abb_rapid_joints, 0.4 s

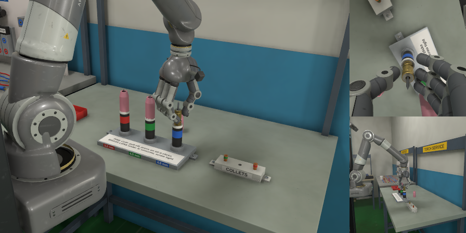R joints 10 14 13 117 -19 58 -173, 512 14 147, 0 0 -100, -96 30 0, 28, tips 0 -27 176, 30 24 178, 0 24 178, -30 24 178. Torso joints 716. Camera -243 -601 570, 70 58 -41, 65 -76 3
MoveAbsJ [10.1,13.6,12.9,117.2,-19.0,57.8,-173.4], vmax, fine, tool0;
g_MoveTo 27.6;
Set_thumb [0.0,-26.6,176.1];
Set_index [30.3,24.0,178.0];
Set_middle [0.0,24.3,178.1];
Set_ring [-30.3,23.8,177.9];
Set_torso [716.1];

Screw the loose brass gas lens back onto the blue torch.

MoveAbsJ [9.9,13.6,12.8,117.0,-19.0,58.0,-173.0], vmax, fine, tool0;
g_MoveTo 6.3;
Set_thumb [0.0,-9.1,170.1];
Set_index [30.3,14.5,175.1];
Set_middle [0.0,14.5,175.3];
Set_ring [-30.3,14.3,175.0];
